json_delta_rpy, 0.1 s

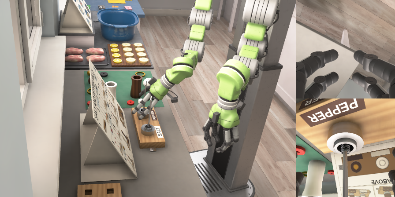R 480 74 82, 51 -32 -80, 53 85 0, 126, tips 18 -75 146, 18 74 147, -18 73 147, -18 -73 147. L 383 502 177, 0 0 -100, -26 97 0, 21, tips 18 18 147, 18 -18 147, -18 -18 146, -18 18 147. Base. Camera 994 1253 887, -36 -78 -51, -92 37 8

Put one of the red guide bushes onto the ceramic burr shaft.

{"right": {"position": {"x": 3.5, "y": -0.2, "z": 14.1}, "grip": 0.89, "thumb": {"thumb_x": 0.0, "thumb_y": 3.5, "thumb_z": -0.2}, "index": {"index_x": 0.0, "index_y": -4.6, "index_z": 0.4}, "middle": {"middle_x": 0.0, "middle_y": -4.8, "middle_z": 0.3}, "ring": {"ring_x": 0.0, "ring_y": 5.3, "ring_z": 0.2}}}
